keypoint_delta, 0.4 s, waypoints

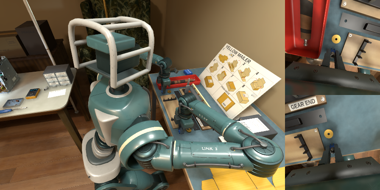R 183 657 469, 1 100 0, 19 0 -98, 13. L 123 656 791, 0 100 1, 19 0 -98, 13. Base. Camera 679, -2 66 75, 100 3 0

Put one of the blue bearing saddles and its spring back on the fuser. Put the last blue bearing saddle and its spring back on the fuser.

R507430504501500496500500505 L509431498500500504502500495
